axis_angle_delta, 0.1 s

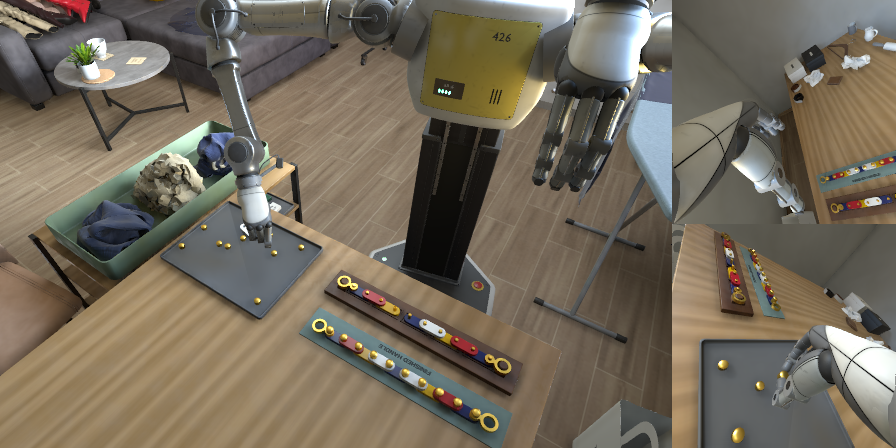R 441 -401 71, 0 1 -100, 81 58 0, 2, tips 18 40 121, 19 67 123, 7 49 68, -11 47 61. L 581 128 582, 0 0 -100, -100 0 0, 104, tips 9 10 133, 25 -112 135, 6 -113 135, -11 -113 131. Base. Camera 1056 45 863, -66 -27 -71, -37 93 -1

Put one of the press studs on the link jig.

right position: 0.9 5.5 0.0; rotation: -0.03 0.17 -0.99 0.5; gripper: 0.0; thumb: 0.0 0.5 -0.1; index: 0.1 -0.6 -0.2; middle: 0.0 -0.1 0.1; ring: 0.0 0.0 0.0
left position: 0.0 0.0 0.0; rotation: -0.99 0.03 -0.11 0.1
base: 0.0 0.0 0.0
